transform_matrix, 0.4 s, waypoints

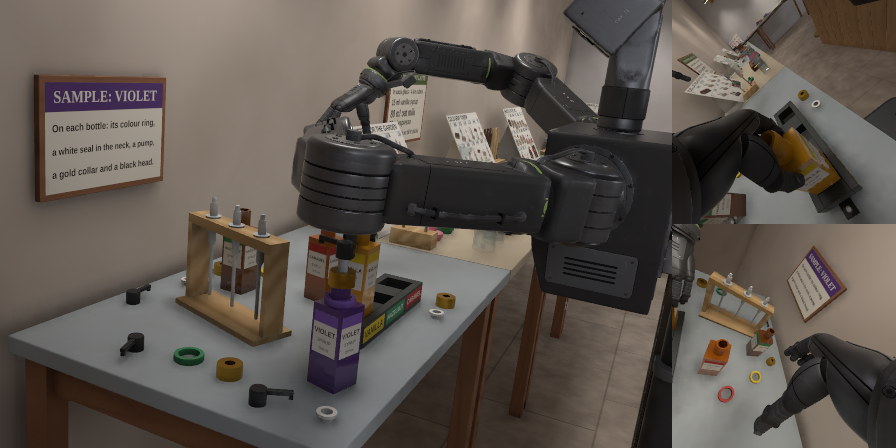R 551 -141 1084, 0 0 -100, 67 74 0, 81, tips 13 -10 103, 18 89 104, 3 90 105, -11 90 102, -24 88 86. L 400 94 949, -3 0 -100, 1 100 0, 45, tips 12 -10 105, 17 -67 105, 3 -67 105, -11 -68 102, -23 -63 92. Base. Camera -18 1077 1249, 41 -88 -24, -89 -44 9
right matrix: -0.738 0.675 -0.005 0.551 0.675 0.738 -0.001 -0.141 0.003 -0.004 -1.000 1.084; gripper: 0.081; thumb: 0.013 -0.010 0.103; index: 0.018 0.089 0.104; middle: 0.003 0.090 0.105; ring: -0.011 0.090 0.102; little: -0.024 0.088 0.086
left matrix: -0.999 0.009 -0.035 0.400 0.009 1.000 -0.001 0.094 0.035 -0.001 -0.999 0.949; gripper: 0.045; thumb: 0.012 -0.010 0.105; index: 0.017 -0.067 0.105; middle: 0.003 -0.067 0.105; ring: -0.011 -0.068 0.102; little: -0.023 -0.063 0.092
base: 0.000 0.000 0.000

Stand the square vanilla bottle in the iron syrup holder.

right matrix: -0.738 0.675 -0.004 0.551 0.675 0.738 -0.002 -0.141 0.002 -0.004 -1.000 1.084
left matrix: -0.999 0.009 -0.033 0.400 0.009 1.000 -0.001 0.095 0.033 -0.002 -0.999 0.922; gripper: 0.030; thumb: 0.013 -0.035 0.100; index: 0.017 -0.053 0.103; middle: 0.003 -0.059 0.104; ring: -0.011 -0.064 0.101
